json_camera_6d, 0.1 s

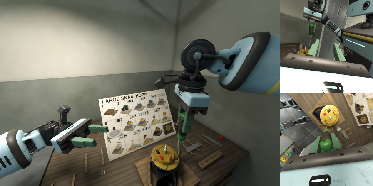R 141 103 321, 0 94 35, 1 -35 94, 32. L -124 127 298, 93 -9 -35, -30 33 -90, 46. Base. Camera 470, 0 -94 -34
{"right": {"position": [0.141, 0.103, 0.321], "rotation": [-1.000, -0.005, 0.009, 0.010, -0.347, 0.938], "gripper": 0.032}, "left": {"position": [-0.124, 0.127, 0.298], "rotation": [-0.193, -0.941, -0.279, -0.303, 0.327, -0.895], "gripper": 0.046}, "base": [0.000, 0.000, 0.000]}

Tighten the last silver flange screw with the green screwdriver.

{"right": {"position": [0.142, 0.103, 0.321], "rotation": [-0.883, 0.160, -0.441, -0.469, -0.307, 0.828], "gripper": 0.000}, "left": {"position": [-0.124, 0.128, 0.298], "rotation": [-0.192, -0.941, -0.278, -0.303, 0.327, -0.895], "gripper": 0.046}, "base": [0.000, 0.000, 0.000]}
